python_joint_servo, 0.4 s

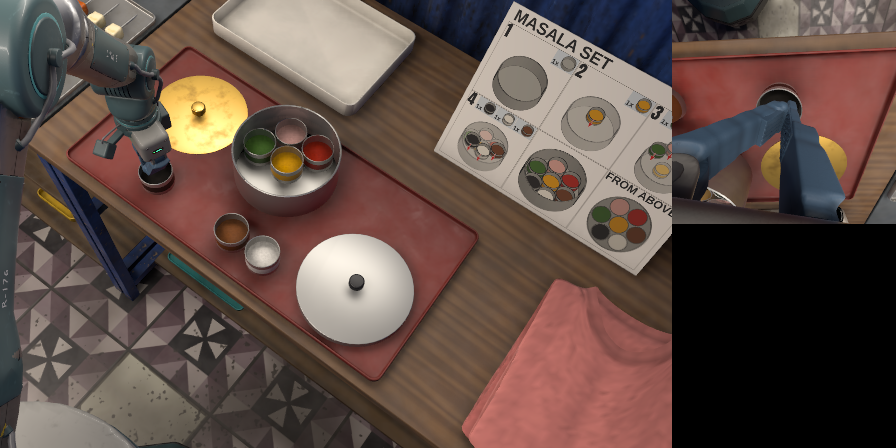R joints -18 54 95 0 32 50, 587 177 49, 0 0 -100, 54 84 0, 0. Torso joints 282. Base. Camera 109 -280 1050, 45 11 -89, 38 -92 7
arm.servo_j([-0.306, 0.935, 1.653, 0.006, 0.553, 0.876])
arm.gripper.move(0.000)
torso.move(0.282)
base.move(0.000, 0.000, 0.000)

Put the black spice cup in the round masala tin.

arm.servo_j([-0.309, 0.964, 1.633, 0.005, 0.547, 0.880])
arm.gripper.move(0.015)
